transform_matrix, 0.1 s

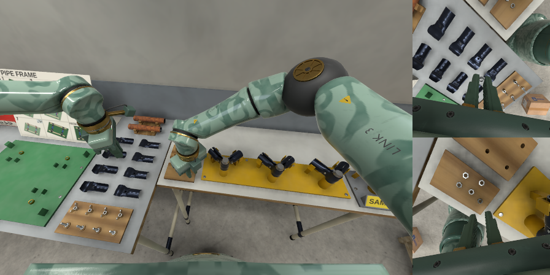R 396 54 60, -1 -1 -100, 65 -76 0, 16. L 411 283 167, 0 0 -100, -94 -35 0, 9. Base. Head 0 50. Camera 123 1 584, 64 0 -77, 0 -100 0
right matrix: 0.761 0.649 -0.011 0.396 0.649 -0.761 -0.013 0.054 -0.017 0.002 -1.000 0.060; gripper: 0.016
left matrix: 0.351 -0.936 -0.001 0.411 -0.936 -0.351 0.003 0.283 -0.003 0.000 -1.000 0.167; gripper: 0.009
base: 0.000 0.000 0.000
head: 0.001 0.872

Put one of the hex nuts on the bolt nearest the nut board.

right matrix: 0.759 0.651 -0.007 0.396 0.650 -0.759 -0.009 0.053 -0.011 0.002 -1.000 0.054
left matrix: 0.350 -0.937 0.000 0.411 -0.937 -0.350 0.003 0.283 -0.003 -0.001 -1.000 0.167; gripper: 0.000
